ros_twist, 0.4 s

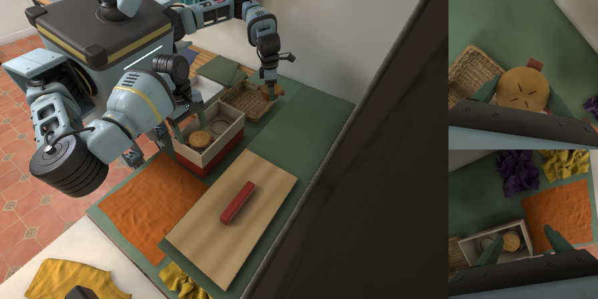R 368 -87 304, 18 1 -98, -19 -98 -5, 83. L 467 352 219, 21 8 -97, 40 -92 1, 89. Base. Camera 701 -460 817, -32 55 -78, 86 51 1

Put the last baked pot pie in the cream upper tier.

right_twist: {linear: {x: 0.044, y: -0.085, z: 0.071}, angular: {x: 0.02, y: 0.08, z: -0.65}}
right_gripper: {position: 0.077}
left_twist: {linear: {x: 0.000, y: 0.000, z: 0.000}, angular: {x: 0.00, y: 0.00, z: 0.00}}
left_gripper: {position: 0.086}
cmd_vel: {linear: {x: 0.000, y: 0.000}, angular: {z: 0.000}}
